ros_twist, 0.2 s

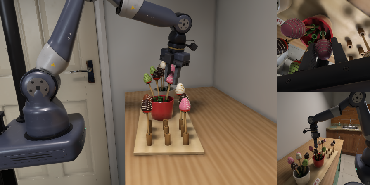R 537 73 181, -12 16 -98, 55 -81 -20, 32. Base. Camera 283 -774 371, 13 96 -26, 99 -15 -5

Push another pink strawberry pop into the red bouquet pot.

twist: {linear: {x: 0.000, y: 0.001, z: -0.005}, angular: {x: 0.00, y: 0.00, z: 0.00}}
gripper: {position: 0.047}
cmd_vel: {linear: {x: 0.000, y: 0.000}, angular: {z: 0.00}}
